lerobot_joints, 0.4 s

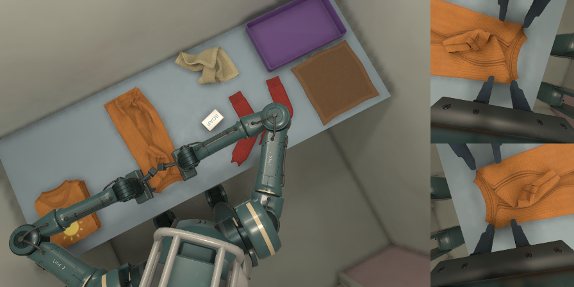R joints 90 40 -107 128 79 -62 0, 323 -71 852, 1 24 -97, 100 0 1, 36. L joints 84 37 -99 127 79 -70 1, 320 59 858, -1 -21 -98, -100 0 1, 36. Torso joints 358. Base. Camera 207 -154 2061, 12 -6 -99, -45 -89 0
{"right_j1.pos": 90.2, "right_j2.pos": 39.8, "right_j3.pos": -107.3, "right_j4.pos": 128.2, "right_j5.pos": 79.0, "right_j6.pos": -62.3, "right_j7.pos": -0.3, "right_grip.pos": 33, "left_j1.pos": 84.5, "left_j2.pos": 37.1, "left_j3.pos": -99.4, "left_j4.pos": 127.1, "left_j5.pos": 78.9, "left_j6.pos": -70.3, "left_j7.pos": 0.9, "left_grip.pos": 32, "t1.pos": 357.5, "forward.pos": 0.0, "left.pos": 0.0, "turn_left.pos": 0.0}

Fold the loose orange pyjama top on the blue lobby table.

{"right_j1.pos": 90.0, "right_j2.pos": 39.3, "right_j3.pos": -107.7, "right_j4.pos": 128.4, "right_j5.pos": 78.2, "right_j6.pos": -62.6, "right_j7.pos": 0.3, "right_grip.pos": 33, "left_j1.pos": 82.9, "left_j2.pos": 36.9, "left_j3.pos": -100.5, "left_j4.pos": 127.3, "left_j5.pos": 76.5, "left_j6.pos": -69.5, "left_j7.pos": 2.0, "left_grip.pos": 32, "t1.pos": 357.6, "forward.pos": 0.0, "left.pos": -0.3, "turn_left.pos": 0.0}
